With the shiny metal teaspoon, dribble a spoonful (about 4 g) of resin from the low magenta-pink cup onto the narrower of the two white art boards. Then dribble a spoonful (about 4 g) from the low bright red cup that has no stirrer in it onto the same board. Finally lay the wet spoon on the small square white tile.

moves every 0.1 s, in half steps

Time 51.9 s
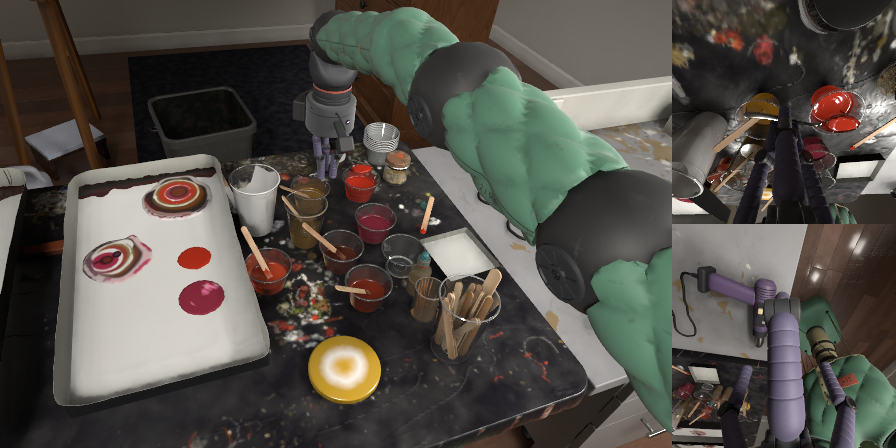C542 R670598368500600500590500456102e679499289 L506634433500600497574502567012e534553353

hold
hold
L500494494
hold
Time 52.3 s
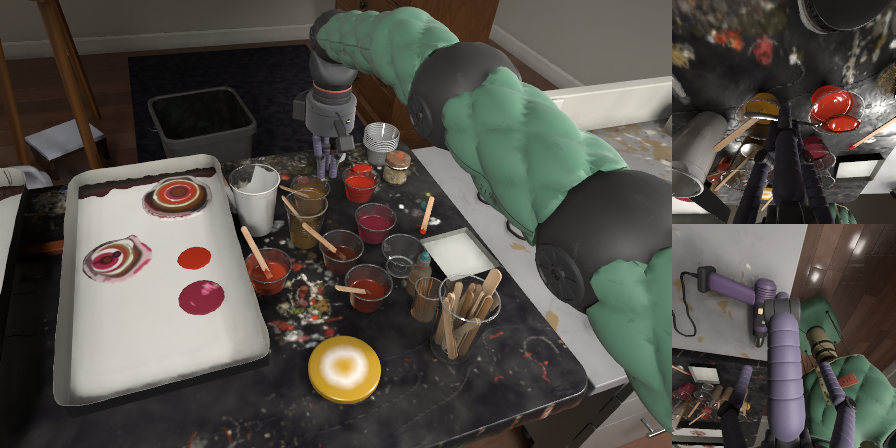C542 R670598368500600500590500456102e679499289 L506634433500600497574502567012e534553353

hold
hold
L502496496
hold
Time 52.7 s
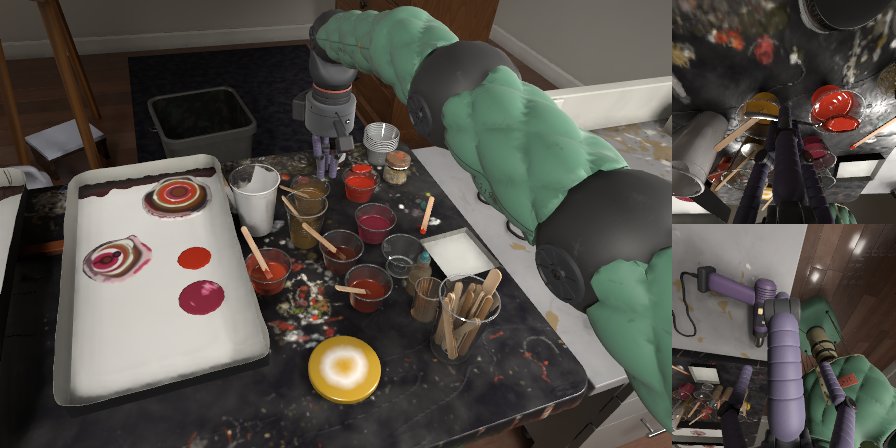C542 R670598368500600500590500456102e679499289 L506634433500600497574502567012e534553353

hold
L500488494
L499478492
L493462487
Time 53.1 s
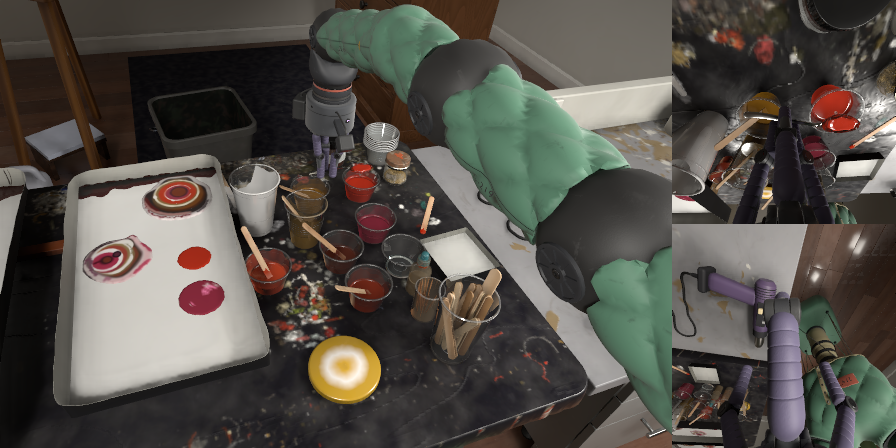C542 R670598368500600500590500456102e679499289 L506633433500600497574502567012e534552353

L485450481
L472436470500498500500
L461430459
L448428446500496500500
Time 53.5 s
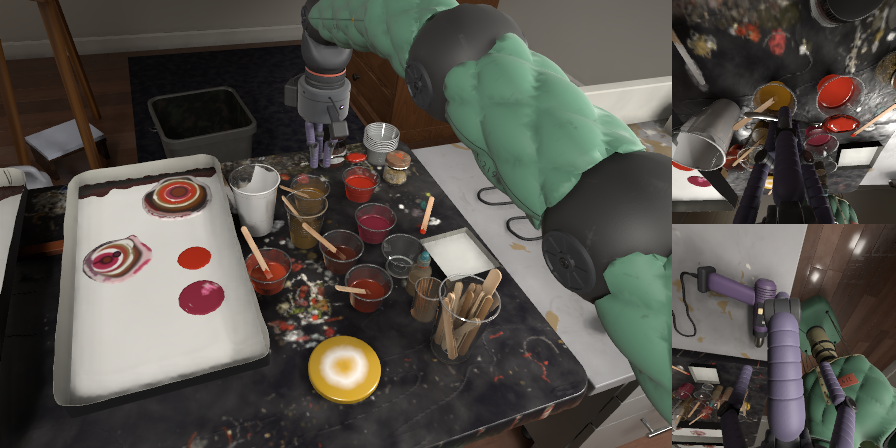C542 R670598368500600500590500456102e679499289 L503626430499600497574502568012e531543350

L440434437
L431446431500496500500
L427458429
L421468424500496500500
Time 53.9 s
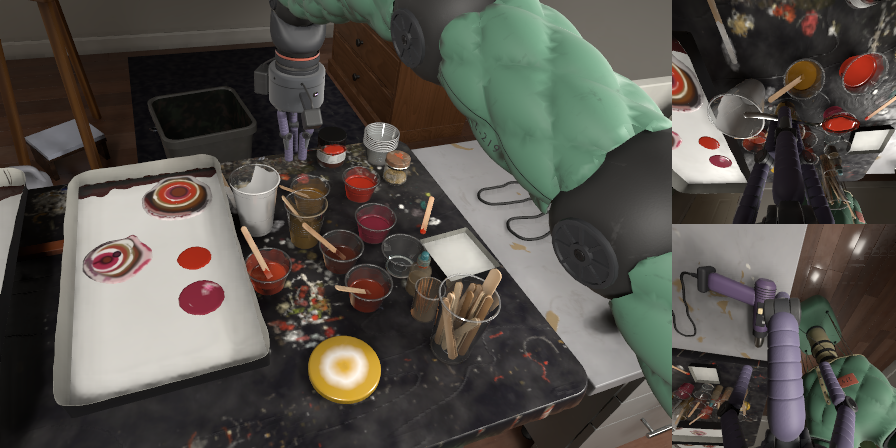C542 R670598368500600500590500456102e679499289 L490615419499600497572502569012e525531342

L421474424
L419480422500496500500
L419484422
L418490420500496500500
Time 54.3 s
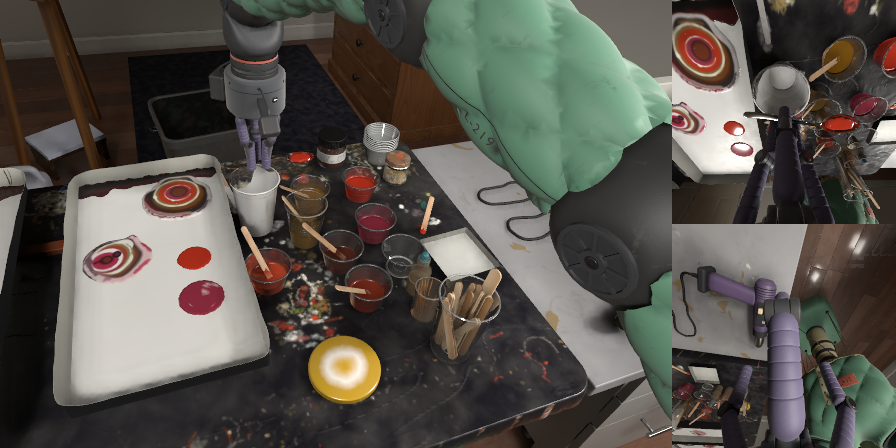C542 R670598368500600500590500456102e679499289 L477612406500600497571502571012e519525335

L416494420
L416500418498496502500
L416502420
L418504420498496506500
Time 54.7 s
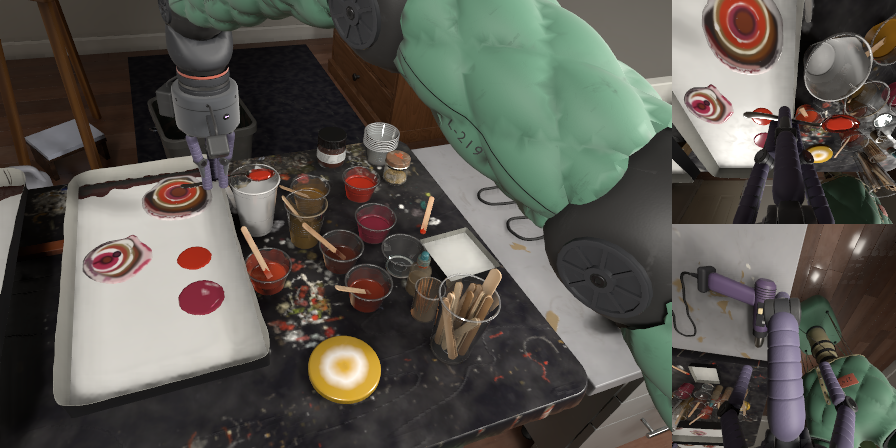C542 R670598368500600500590500456102e679499289 L462612393499600497569503572012e513523328

L418506420497496510500
L419508422497496514500
L421508424497496518500
L429508431494498522500
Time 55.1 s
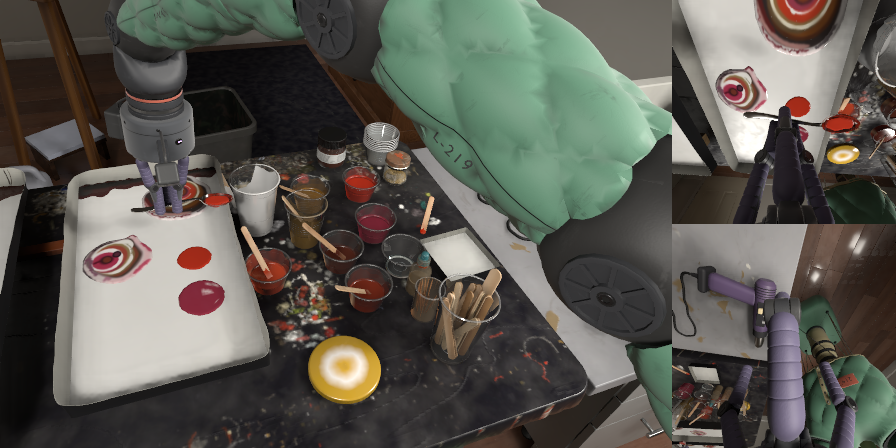C542 R670598368500600500590500456102e679499289 L448614380493600495567508573012e509522323

L438506437494498526500
L455500453492498529500
L470492466490498533500
L489486481489498537500
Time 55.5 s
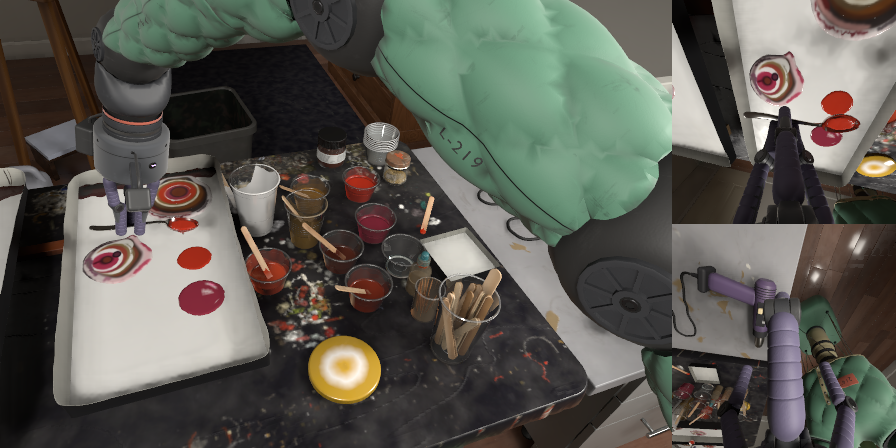C542 R670598368500600500590500456102e679499289 L440616372480598492565520574012e509519320

L503478492487500541500
L514474499487500543500
L518472503487500545500e531474516
L522474504487500545500
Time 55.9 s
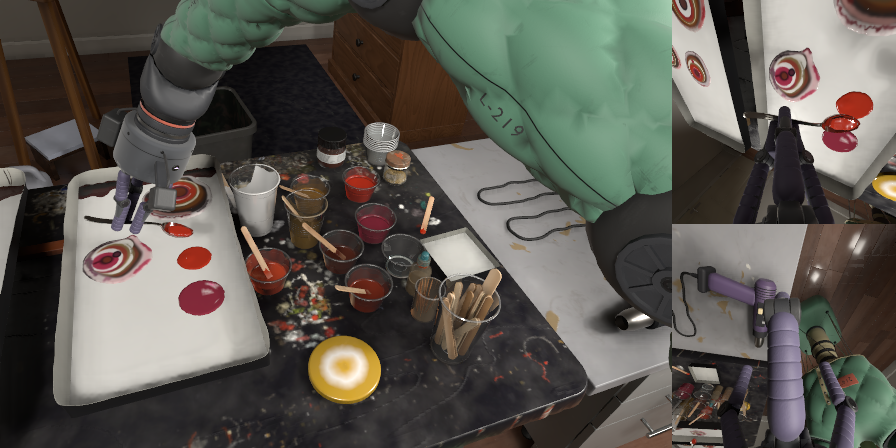C542 R670598368500600500590500456102e679499289 L440613371458589485557539572012e514514321

L522476506489500545500
L524478506487500545500
L526478506489500545500
L528480506487500545500
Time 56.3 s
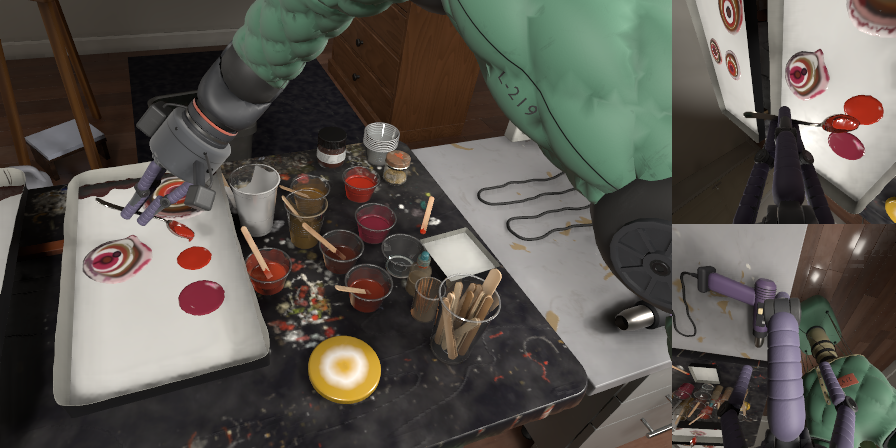C542 R670598368500600500590500456102e679499289 L444609372434572478543560568012e519512324

L526482506489502543500
L524484506489502539500
L522488504492500533500
L518492503494500524500
